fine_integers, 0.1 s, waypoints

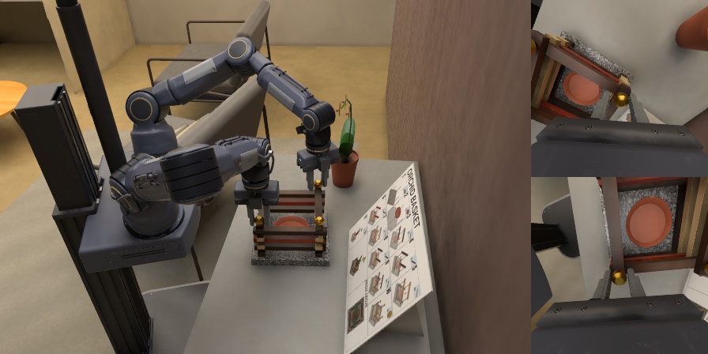R 339 -202 146, 0 1 -100, 97 -26 0, 28. L 530 -87 148, 0 0 -100, 97 23 0, 34. Base. Camera 255 -1082 937, 10 80 -59, 98 -17 -6
33869,-20233,14624,-24868,-19140,-88,2847,52952,-8683,14768,-19433,-24649,28,3406,0,0,0

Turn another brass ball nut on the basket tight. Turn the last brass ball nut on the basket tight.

33858,-20224,14725,-25421,-18352,-70,0,53029,-8656,14902,-20274,-23950,13,172,-14,26,-2
